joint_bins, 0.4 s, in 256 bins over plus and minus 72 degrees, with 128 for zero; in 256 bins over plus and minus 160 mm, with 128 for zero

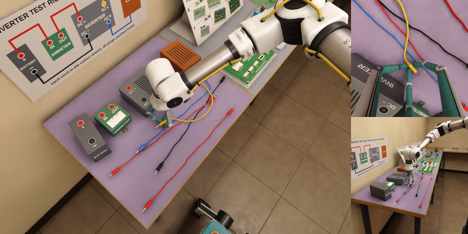R joints 81 40 -116 99 76 -60 -36, 553 -201 11, 0 0 -100, -16 99 0, 11, tips 0 -11 198, 14 9 199, -8 4 198. Torso joints 463. Base. Camera 267 91 819, 28 -37 -88, -76 -65 3

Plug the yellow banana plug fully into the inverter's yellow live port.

130 129 129 131 129 126 128 0 128 130 127 124 126 127 131 129 127 128 128 128 128
